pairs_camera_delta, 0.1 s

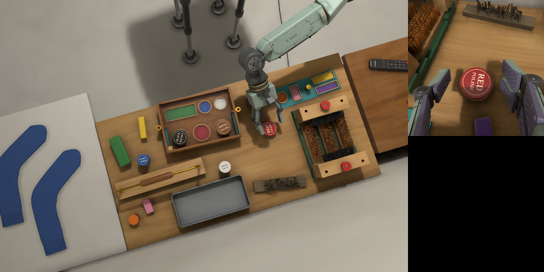R 232 -45 1071, 35 76 54, -89 44 -4, 70. Base. Camera 1923, 0 -11 -99

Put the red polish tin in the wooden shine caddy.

position x=+2 y=+8 z=+23 rotation rx=+0.0 ry=-0.2 rz=+0.0 | base forward=+0 left=+0 turn_left=+0.0
